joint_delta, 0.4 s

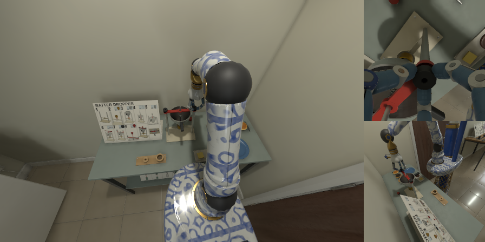R joints -3 20 -11 98 5 63 166, 511 -47 286, 1 1 -100, -100 -7 -1, 20, tips 0 -18 145, 16 9 145, -15 9 144. Torso joints 587. Base. Camera 15 136 806, 61 -13 -78, -21 -98 0

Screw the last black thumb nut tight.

R501499500499499502499487t500502499i497498499m503498499 B500500500
